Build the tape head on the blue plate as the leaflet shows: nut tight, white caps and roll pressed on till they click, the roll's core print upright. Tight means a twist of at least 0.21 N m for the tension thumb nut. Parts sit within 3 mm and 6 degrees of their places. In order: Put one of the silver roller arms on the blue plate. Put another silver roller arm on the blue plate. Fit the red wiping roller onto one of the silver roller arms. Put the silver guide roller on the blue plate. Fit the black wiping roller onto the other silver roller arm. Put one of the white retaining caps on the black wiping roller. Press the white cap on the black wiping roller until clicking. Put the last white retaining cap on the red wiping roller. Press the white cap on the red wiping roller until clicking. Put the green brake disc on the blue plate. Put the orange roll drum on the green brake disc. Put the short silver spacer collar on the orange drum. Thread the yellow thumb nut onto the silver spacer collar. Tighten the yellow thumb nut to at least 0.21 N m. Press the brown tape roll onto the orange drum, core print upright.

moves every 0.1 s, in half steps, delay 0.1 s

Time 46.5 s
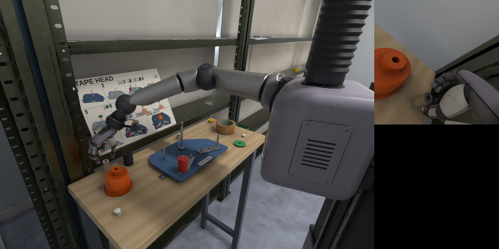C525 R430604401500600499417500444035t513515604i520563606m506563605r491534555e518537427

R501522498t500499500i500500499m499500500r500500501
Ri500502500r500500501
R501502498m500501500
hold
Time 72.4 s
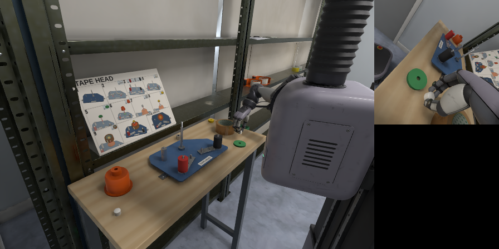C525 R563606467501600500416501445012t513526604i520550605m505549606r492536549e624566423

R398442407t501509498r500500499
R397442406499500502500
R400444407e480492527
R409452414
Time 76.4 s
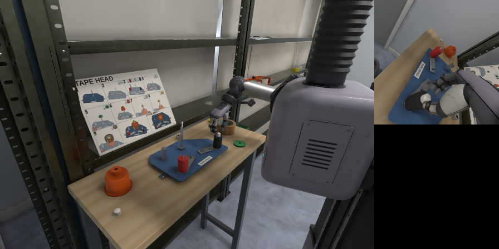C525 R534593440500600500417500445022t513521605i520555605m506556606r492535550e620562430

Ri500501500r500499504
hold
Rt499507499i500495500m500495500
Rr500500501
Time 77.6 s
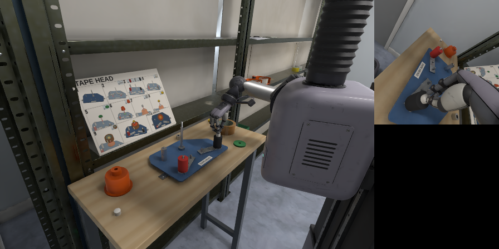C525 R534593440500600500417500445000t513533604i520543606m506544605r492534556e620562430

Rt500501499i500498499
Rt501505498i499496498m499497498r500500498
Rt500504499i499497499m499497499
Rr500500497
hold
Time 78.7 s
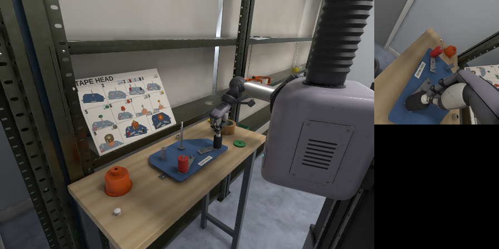C525 R534594440500600500417500445000t512534605i520541605m505541605r492535551e620562430

R498518499498500499500r500500499
hold
hold
hold
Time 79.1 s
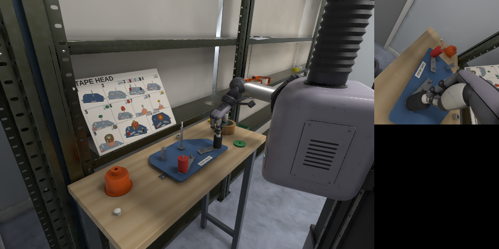C525 R534595440500600500417500445000t512533604i519539604m505540604r492535550e620562430

hold
R494482498t501504499i501500500m500501500
R489464490498498499500t501495500i502509502m501510501r500500502
R468456468500494500500t500485500i501520501m501516501r500499505
R447460444500490500500t500482500i500521501m500517500
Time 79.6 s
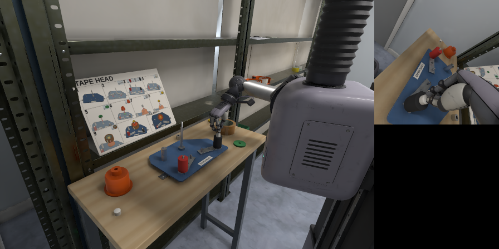C525 R533592440500600499417500444000t513532604i520542606m505545605r492534551e619562431

R424476419500486500500i500516500m500515500r500500504
R409492406500484500500t500493500i499510499
R401502399500482500500
R400506395500482500500
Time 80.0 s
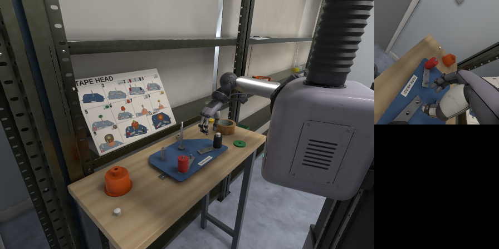C525 R522588428501600500421501438034t512516604i520562606m505563605r492534556e612556439

R398508394500482500500
R399510392499482502500
R398510394499482502500
R398510394499482502500
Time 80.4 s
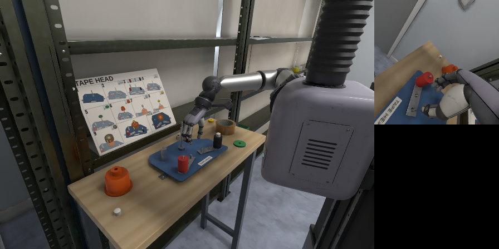C525 R506589412501600500428501431036t512515605i520563605m505563605r492534556e594542450

R398510394499482502500
R397510392499480502500
R397510392499480502500
R397510392499480502500
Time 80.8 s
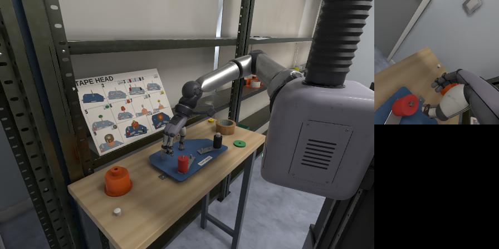C525 R490591395501600501436501423036t512515605i520563605m505563605r492534556e566526452

R397508392499482502500
R398508390499482502500e358500433
R398508390499482502500e368516428
R398510390497482501500
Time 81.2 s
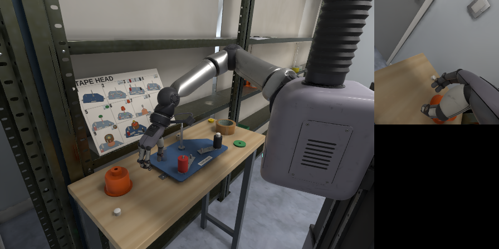C525 R474593379502600501444502417036t512515605i520563605m505563605r492534556e541521443

R401516393497482501500
R405526399499482502500
R422540417499486504500
R441552438499490504500
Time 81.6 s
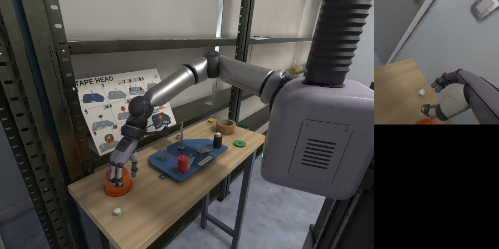C525 R458596362502600501453501412036t512515605i520563605m505563605r492534556e522526430

R466552463499494502500
R483544482
R494530492
hold
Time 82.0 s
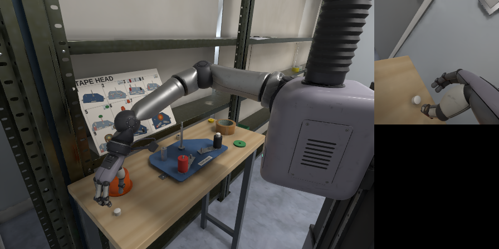C525 R452604356501600500456501410036t512515605i520563605m505563605r492534556e514534422

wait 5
R503498499
hold
R504498499
hold
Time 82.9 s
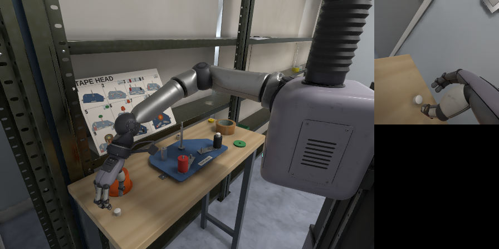C525 R452605356501600500456501410036t512515605i520563605m505563605r492534556e514535421

hold
hold
R501514496499500502500t500503500i500497500m500497500
R501528496t501506500i500498500m500498500r500500499
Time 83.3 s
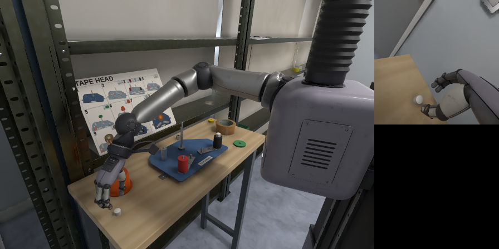C525 R453605356501600500456501410036t512515605i520563605m505563605r492534556e514534421

R503542497t500502500i500498500m500498500e495530496
R503546499t500504500i500498500m500499500e497530497
R503544497t500499500i500499500e497530497
R501534496r500500501e497522495
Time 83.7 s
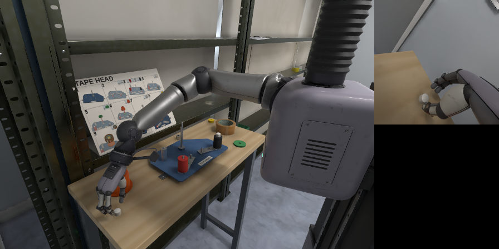C525 R453612356500600500456500410028t513520605i520560605m505561605r492534555e514538421

R501522496e499518497
R501510498e501508498
hold
hold
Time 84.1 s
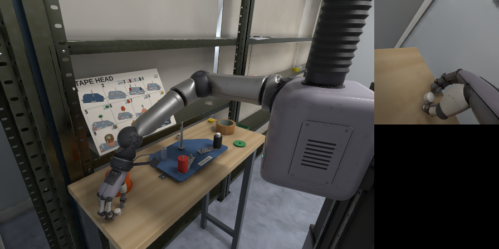C525 R453615356500600500456500410030t513518605i520560605m505561605r492534556e513541420

hold
hold
R501500498t500505500i500495500m500496500
hold
Rt500505500i500495500m500496500
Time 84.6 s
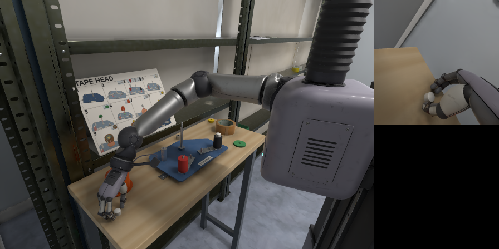C525 R453616356500600500456500410026t513520605i520558605m505559605r492534556e513541420

Rt500505500i500495500m500496500
Ri500495500m500496500
Rt500504500i500495500m500496500
Rt500505500m500496500
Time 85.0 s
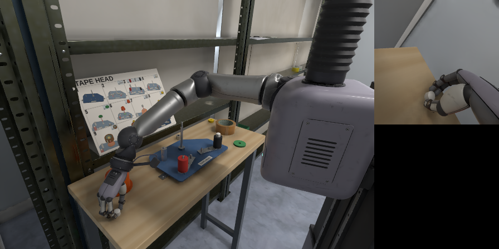C525 R453616356500600500456500410015t513525605i520552606m505554605r492534556e513541420

Rt500500499i500500499m500496501
Rt500499499m500495500
Rt500505499i500496499m500499499r500500499
Rt501511498i499494499m500499498r500500498
